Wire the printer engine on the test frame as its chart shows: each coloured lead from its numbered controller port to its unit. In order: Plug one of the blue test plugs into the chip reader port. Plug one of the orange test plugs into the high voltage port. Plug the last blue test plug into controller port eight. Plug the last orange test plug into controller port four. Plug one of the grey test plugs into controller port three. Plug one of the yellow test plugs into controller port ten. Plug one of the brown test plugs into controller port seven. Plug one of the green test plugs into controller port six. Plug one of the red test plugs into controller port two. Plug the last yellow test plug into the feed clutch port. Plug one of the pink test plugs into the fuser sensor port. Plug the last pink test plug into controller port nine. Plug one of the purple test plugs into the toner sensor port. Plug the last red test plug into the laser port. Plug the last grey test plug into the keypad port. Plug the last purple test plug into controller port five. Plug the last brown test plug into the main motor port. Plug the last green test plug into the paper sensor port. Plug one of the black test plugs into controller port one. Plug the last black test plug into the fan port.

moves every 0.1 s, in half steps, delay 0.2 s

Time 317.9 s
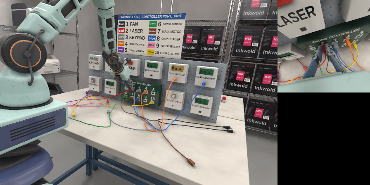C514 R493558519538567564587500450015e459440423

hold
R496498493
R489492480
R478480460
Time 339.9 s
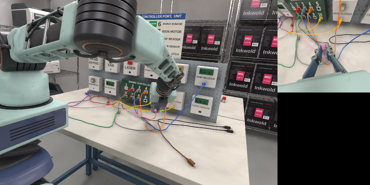C514 R532566444501569572600501498015e487489323

R607504460498536499500
R609504467498536499500e511486520
R610506488501536498500e523488536
R605510512501534498500
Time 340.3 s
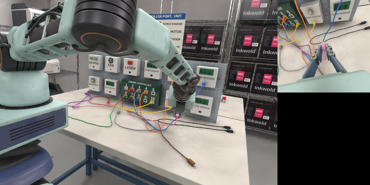C514 R556567435520570569596501472015e488487325

R590512549499528498500
R575512580498520499500
R559508590498512499500
R544506584
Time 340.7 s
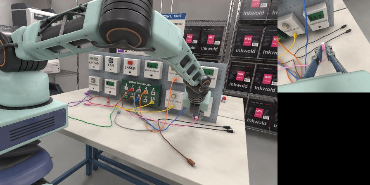C514 R577570444533569564588501453015e497485342

R515504565501502498500
R486502542
R479498523
R486500511
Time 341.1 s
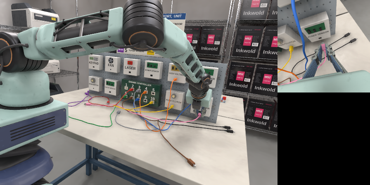C514 R581570458535569563587500451015e502484356

hold
hold
hold
R507500504498502499500
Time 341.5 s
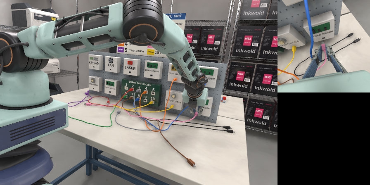C514 R579570459535569563587500451015e502482357

R516500509498504499500
R515500513
R509502511
R505502510
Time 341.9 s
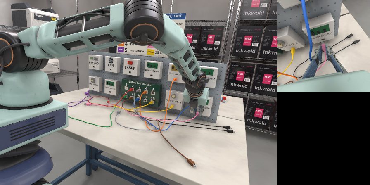C514 R582570460537570562586500449015e503482360

R504500507
R504500507
R505500510
R505500512
